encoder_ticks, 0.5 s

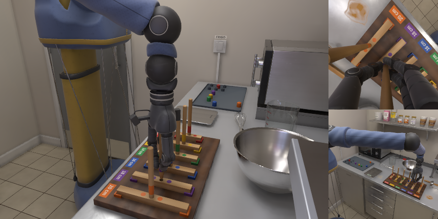R joints 101 74 -129 79 -62 6 -29, 648 -819 105, 1 -3 -100, -57 82 -3, 0, tips 0 -11 176, 15 8 178, -15 6 177. Torso joints 915. Base. Camera 808 -1371 498, -25 89 -38, 96 27 0
3202,2890,584,2949,1338,2114,1723,0,0,-11,176,15,8,178,-15,6,177,915,0,0,2048

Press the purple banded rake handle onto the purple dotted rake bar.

3177,2887,599,2942,1347,2112,1722,0,0,-6,174,15,4,177,-15,4,177,916,0,0,2048
